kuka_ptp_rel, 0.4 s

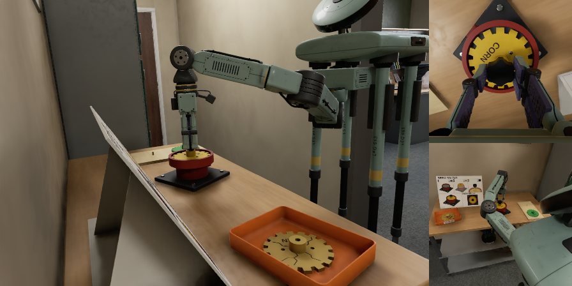R joints -29 109 80 69 -104 -106 -13, 810 -81 123, 0 0 -100, 51 86 0, 39. Torso joints 523. Camera 1253 690 317, -55 -80 -22, -81 58 -5

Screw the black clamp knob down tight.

PTP_REL {A1 0.30, A2 -2.07, A3 -2.84, A4 0.18, A5 2.84, A6 -1.80, A7 50.03}
GRIP(0.4)
